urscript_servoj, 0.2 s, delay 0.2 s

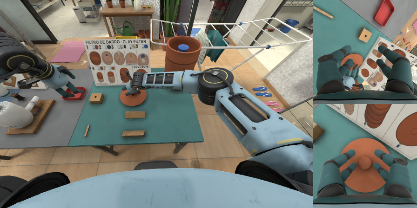R joints 82 -3 -108 63 -118 41 -42, 593 138 73, 50 36 -79, 59 -81 0, 42, tips 18 -29 131, 19 29 131, -19 29 131, -19 -29 131. L joints 127 82 -116 125 -102 83 72, 463 351 251, 41 12 -90, 78 46 42, 58, tips 19 37 131, 19 -38 131, -19 -37 131, -19 37 131. Torso joints 682. Base. Camera 124 -2 589, 55 -3 -83, -5 -100 0
servoj([1.4379, -0.0480, -1.8806, 1.0928, -2.0535, 0.7077, -0.7415]) # right
rq_move(160) # right
set_thumb([0.018, -0.029, 0.131]) # right
set_index([0.019, 0.029, 0.131]) # right
set_middle([-0.019, 0.029, 0.131]) # right
set_ring([-0.019, -0.029, 0.131]) # right
servoj([2.2171, 1.4350, -2.0326, 2.1840, -1.7813, 1.4406, 1.2570]) # left
rq_move(122) # left
set_thumb([0.019, 0.037, 0.131]) # left
set_index([0.019, -0.038, 0.131]) # left
set_middle([-0.019, -0.037, 0.131]) # left
set_ring([-0.019, 0.037, 0.131]) # left
set_torso([0.682])
set_base([0.000, 0.000, 0.0000])

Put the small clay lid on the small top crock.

servoj([1.3794, -0.1045, -1.8922, 0.9686, -2.0474, 0.6584, -0.7907]) # right
rq_move(159) # right
set_thumb([0.018, 0.037, 0.130]) # left
set_middle([-0.019, -0.038, 0.131]) # left
set_ring([-0.019, 0.038, 0.131]) # left
set_base([0.000, 0.000, 0.0002])
